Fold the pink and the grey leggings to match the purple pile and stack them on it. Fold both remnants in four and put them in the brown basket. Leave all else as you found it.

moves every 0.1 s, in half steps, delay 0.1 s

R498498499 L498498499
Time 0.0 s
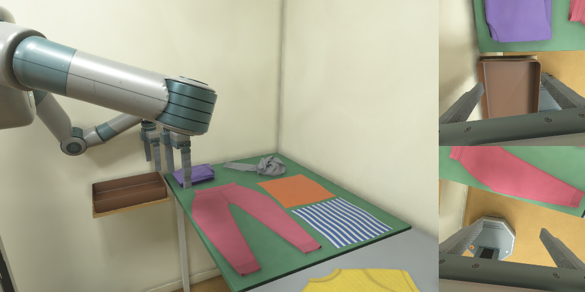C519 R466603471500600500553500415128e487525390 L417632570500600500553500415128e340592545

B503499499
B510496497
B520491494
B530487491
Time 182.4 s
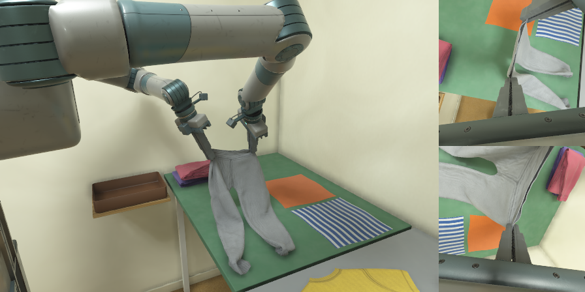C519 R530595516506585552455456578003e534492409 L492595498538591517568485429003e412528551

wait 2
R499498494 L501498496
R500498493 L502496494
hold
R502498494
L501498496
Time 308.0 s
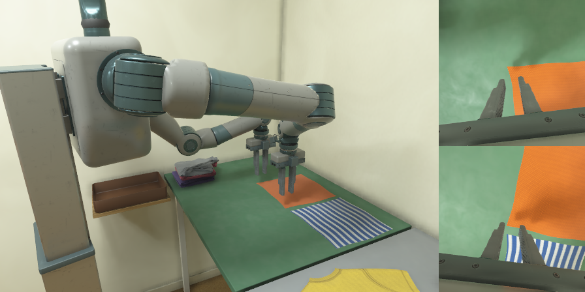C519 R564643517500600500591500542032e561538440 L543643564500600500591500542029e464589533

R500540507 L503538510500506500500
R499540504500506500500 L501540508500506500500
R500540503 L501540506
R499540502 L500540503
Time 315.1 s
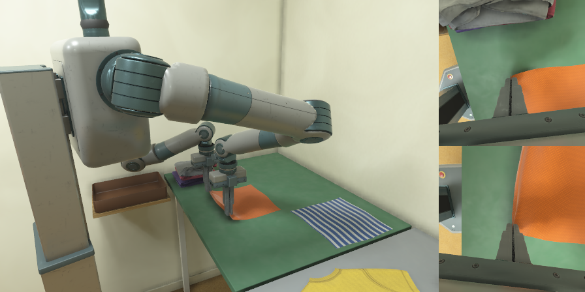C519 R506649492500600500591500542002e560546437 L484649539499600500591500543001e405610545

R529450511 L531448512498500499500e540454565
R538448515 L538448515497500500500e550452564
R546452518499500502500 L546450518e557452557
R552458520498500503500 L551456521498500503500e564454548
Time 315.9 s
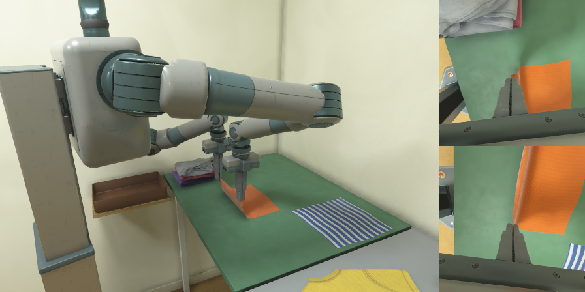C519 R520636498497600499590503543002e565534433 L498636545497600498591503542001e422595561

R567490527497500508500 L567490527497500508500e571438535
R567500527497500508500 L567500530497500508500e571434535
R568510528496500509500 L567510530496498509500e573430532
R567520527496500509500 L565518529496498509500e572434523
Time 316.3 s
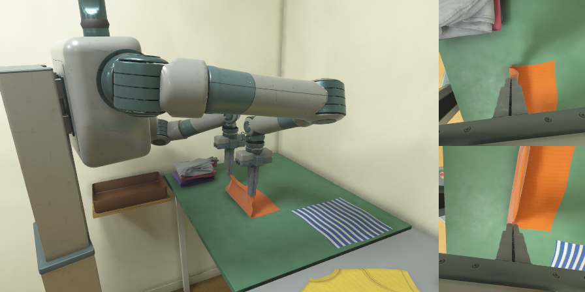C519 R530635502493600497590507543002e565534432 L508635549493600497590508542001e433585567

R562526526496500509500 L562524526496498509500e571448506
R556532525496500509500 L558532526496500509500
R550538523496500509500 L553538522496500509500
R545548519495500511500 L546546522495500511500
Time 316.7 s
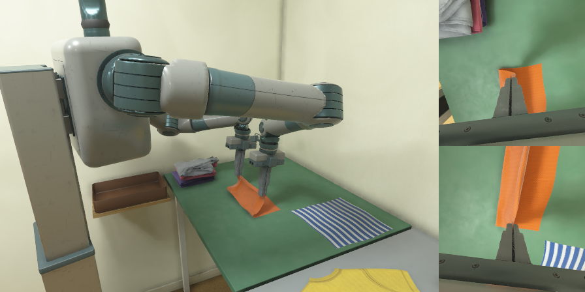C519 R540639507488599495589513543002e563538435 L518639554487599494589514542001e444579567

R541556519495500511500 L541554519496500509500
R534558514 L533556516495500507500
R526554511499500504500 L525554510
R519546508e478534524 L517546507
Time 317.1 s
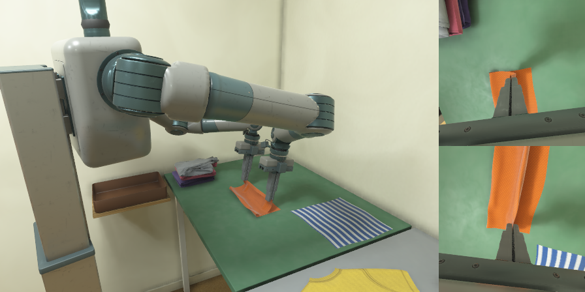C519 R547648510482598492589520542002e560545439 L525648557481598491588521542001e452577561

R512536504e483524520 L512536504
R506522502 L505522503
hold
hold
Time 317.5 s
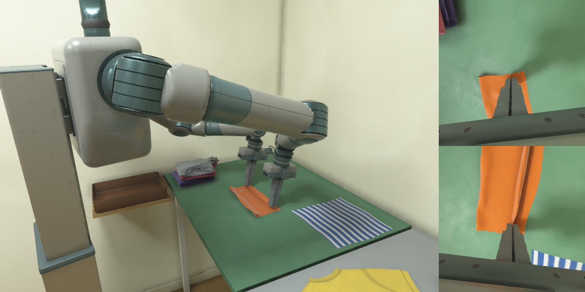C519 R549654511482598492588520542002e558548440 L527654558482598490588521542001e454578559

L498500499502500501500
R498498499
hold
R498498499499500502500
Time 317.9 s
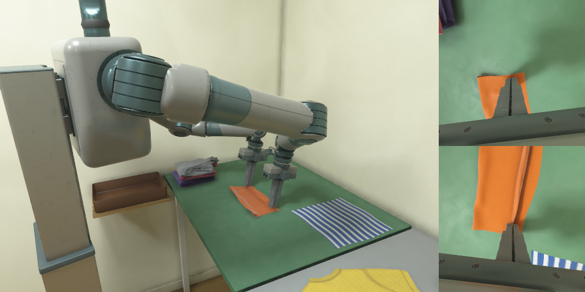C519 R549654511482598492589520542002e558548440 L527654558481598491588521542001e455578559

hold
hold
hold
hold
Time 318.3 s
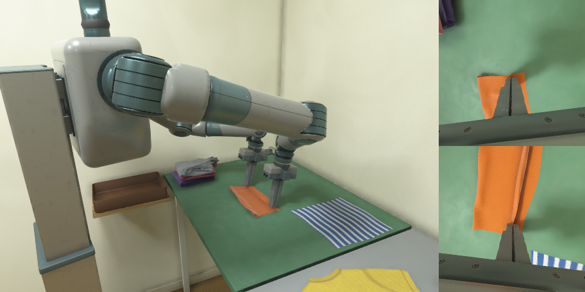C519 R549654511481598492588521542002e558548441 L527654558481598491588521542001e455578559

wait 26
R498498499503500492510 L500496497503500492510
R500496497505500486507 L501496498506500487507
R501496498508500481500 L501496498508500481500
R500496500509500480513 L503496500509500480514
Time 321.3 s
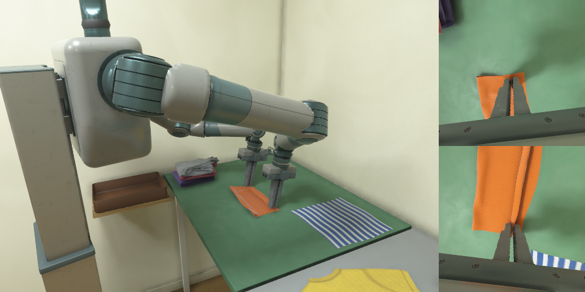C519 R549654511487599494589515542007e559547440 L527654558486599494589515542007e451579560

R503496502508500481500 L503496500508500481500
R505496503508500486519 L506496502506500485514
R509498504505500489500 L511498505505500489500
R514500505504500491515 L515500506504500491515
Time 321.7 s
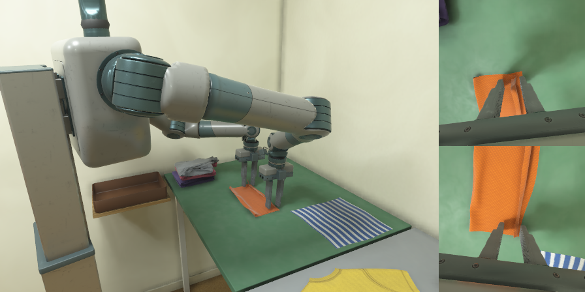C519 R550654511495600498590505543035e560545438 L528654559495600498590506543035e446582562

R519500508503500492500 L520500507504500491500
R521500508503500492500 L520498507504500491500
R517498507 L515498506
R508498503502500497500
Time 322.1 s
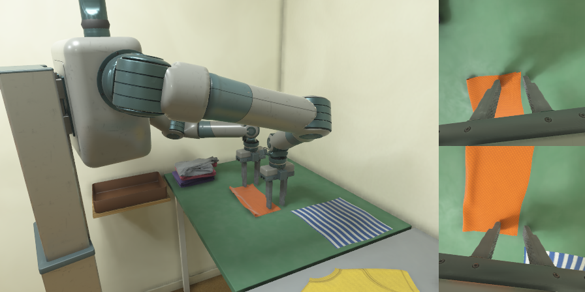C519 R553654513499600499590501543050e560545439 L531654560500600500590501543050e446582562

hold
hold
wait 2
Le505508489
Le505524472
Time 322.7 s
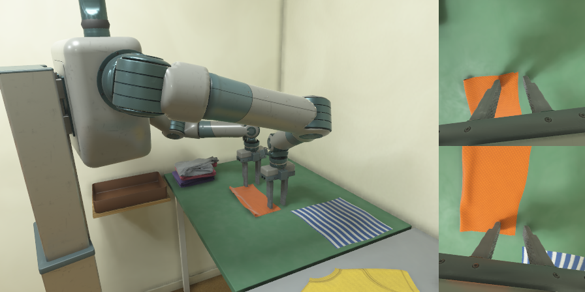C519 R554654513500600500590500543050e560545439 L532654560500600500590500543050e447582562

Le505536457
Le507542449
Le507542444
R498498499 Le511542442
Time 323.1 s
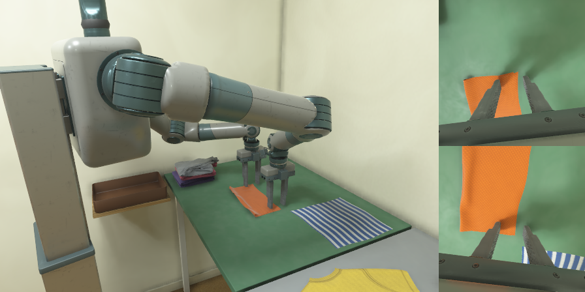C519 R554654513500600500590500543050e560544439 L532654560500600500590500543050e447588555

Le514538439
Le515534440
Le514524452
hold
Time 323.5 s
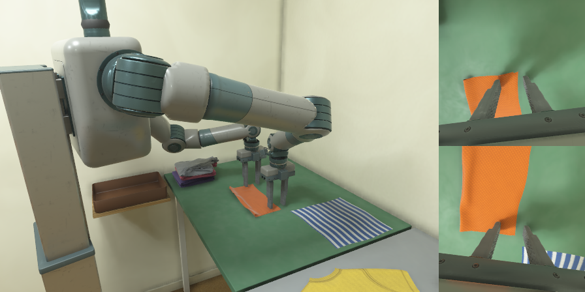C519 R554654513500600500590500543050e560544439 L532654560500600499590500543050e448594546

hold
hold
hold
R501484496 L494486498500508500500
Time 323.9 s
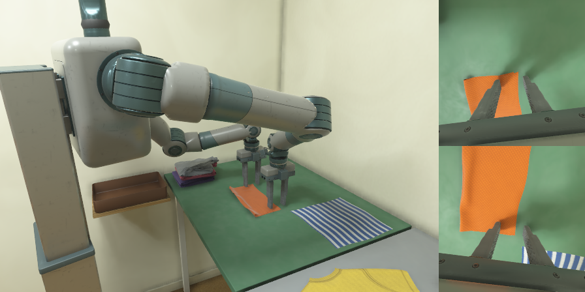C519 R554654513500600500590500543050e560545439 L532654560500600500590500543050e448595545

R504470491500500500496 L491474496500516500497
R509450484e516466484 L483458496500528500500
R513438478 L480448493500538500500
R515436472 L477452494500544500500
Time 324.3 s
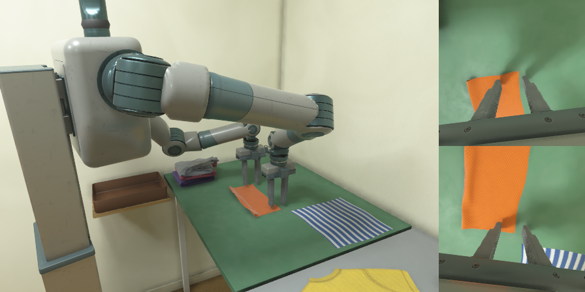C519 R555649512500600500590500543046e562540436 L531650560500600500594500534047e446594547

R514444466500500500497 L477464494500548500496
R515456464 L479478492500548500500
R514464463 L480488493500548500500
R516470460 L482492495498548499500
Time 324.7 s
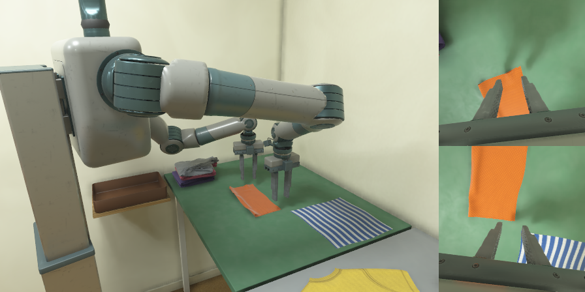C519 R557641507500600500590500543043e566535430 L527645559500600500600500510043e443594551

R514476459500500500497 L482494495498548499497
R517478455 L482494495498548499500
R517480455e512484465 L482496495498548499500
R518482454e512484462 L482496495498548499500
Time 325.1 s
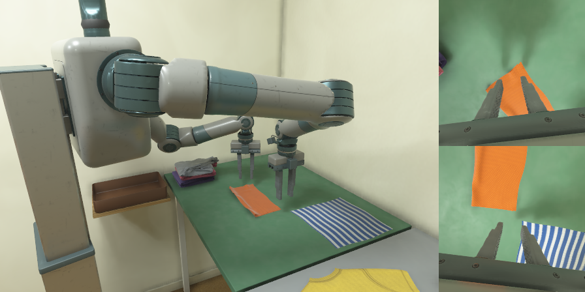C519 R560637501500600501590500543040e568532423 L525644558501600499599499483040e440593554

R517482451500500500497e512482462 L483496496498548499497
R517484448 L486496495498548499500
R518482447 L486498495498548499500
R520482443 L488496496498548499500
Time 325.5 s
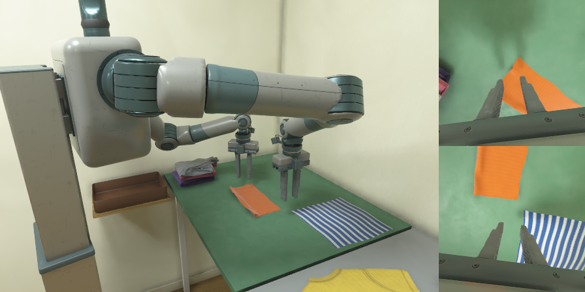C519 R563635493500600501590499543037e570529416 L523644558501600498591498458037e438592558

R520482441500500500497 L489498495498548499497
R522480437 L491498496498548499500
R522478434 L492498497498546499500
R523476428 L494500498500544497500
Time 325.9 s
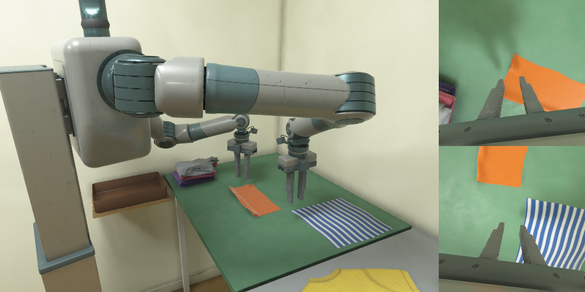C519 R567632484500600501590499543034e572527406 L521644557501600497577497436034e436590560

R525474420498500499497e505478433 L496502499498540496500
R524472410e503476419 L496508499498538496500
R524472402e500474412 L496510499498538496500
R523472401 L497512498497536498500
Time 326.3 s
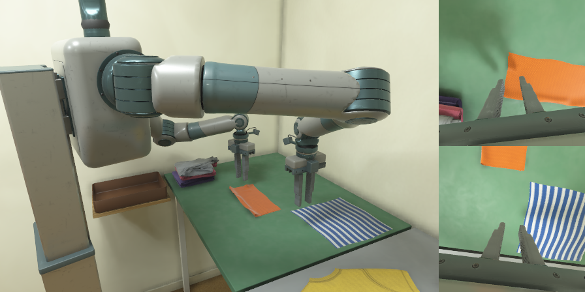C519 R571629472501600500590499543031e573523393 L521645557502600496561496421034e435589563

R521472404 L497512498497532498500
R516478418499500502500 L497512498497526498500
R512482435 L497510500500520497500
R506488460
